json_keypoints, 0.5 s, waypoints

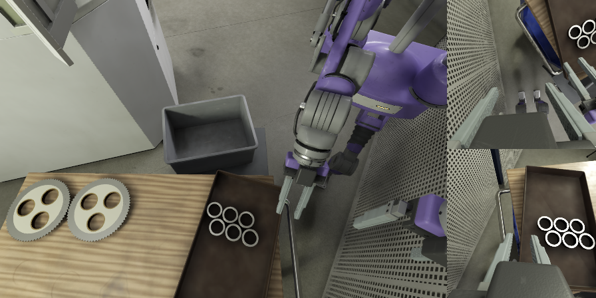R 600 -94 893, 59 15 -79, 25 -97 0, 30. L 591 51 1011, 0 0 -100, 0 -100 0, 80. Camera 753 -148 1402, -37 -28 -89, -53 85 -5
{"right": {"points": [529.1, -112.1, 988.5, 593.6, -69.7, 893.3, 606.1, -117.6, 893.4]}, "left": {"points": [590.9, 51.0, 1131.5, 591.0, 1.0, 1011.5, 591.0, 101.0, 1011.5]}}

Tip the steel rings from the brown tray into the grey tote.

{"right": {"points": [536.6, -108.7, 979.5, 601.8, -65.7, 885.1, 614.3, -113.6, 884.9]}, "left": {"points": [590.7, 51.0, 1131.5, 590.7, 1.0, 1011.5, 590.7, 101.0, 1011.6]}}
